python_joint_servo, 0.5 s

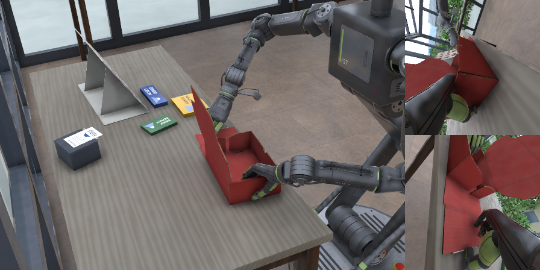R joints 48 66 -75 108 46 -28 0, 483 -259 1, 33 -13 -94, 61 78 11, 30, tips 14 15 107, 16 77 108, 6 43 74, -10 40 66, -21 39 59. L joints 29 35 -33 92 79 -56 -84, 521 131 19, 52 -17 -84, 9 99 -14, 5, tips 11 -35 123, 20 -55 123, 3 -56 126, -12 -60 121, -28 -61 109. Torso joints 388. Base. Camera 1036 1166 975, -28 -80 -54, -93 37 -7
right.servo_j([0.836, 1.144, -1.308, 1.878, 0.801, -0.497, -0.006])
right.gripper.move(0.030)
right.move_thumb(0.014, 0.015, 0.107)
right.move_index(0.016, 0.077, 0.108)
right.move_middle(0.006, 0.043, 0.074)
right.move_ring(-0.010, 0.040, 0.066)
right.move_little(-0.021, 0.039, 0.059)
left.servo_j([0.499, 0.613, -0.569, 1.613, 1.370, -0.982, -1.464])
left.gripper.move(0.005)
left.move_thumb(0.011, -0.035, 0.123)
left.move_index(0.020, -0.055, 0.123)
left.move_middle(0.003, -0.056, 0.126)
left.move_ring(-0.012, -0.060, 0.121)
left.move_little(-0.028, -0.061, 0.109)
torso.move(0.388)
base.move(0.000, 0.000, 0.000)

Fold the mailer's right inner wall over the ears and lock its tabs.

right.servo_j([0.845, 1.153, -1.309, 1.889, 0.827, -0.477, -0.019])
right.gripper.move(0.027)
right.move_thumb(0.020, 0.019, 0.106)
right.move_middle(0.006, 0.043, 0.075)
right.move_ring(-0.010, 0.041, 0.066)
right.move_little(-0.022, 0.039, 0.060)
left.servo_j([0.474, 0.602, -0.577, 1.585, 1.369, -0.957, -1.516])
left.gripper.move(0.000)
left.move_thumb(0.016, -0.046, 0.120)
left.move_index(0.020, -0.053, 0.123)
left.move_middle(0.004, -0.049, 0.123)
left.move_ring(-0.012, -0.060, 0.120)
left.move_little(-0.027, -0.060, 0.109)
base.move(0.000, 0.000, 0.001)
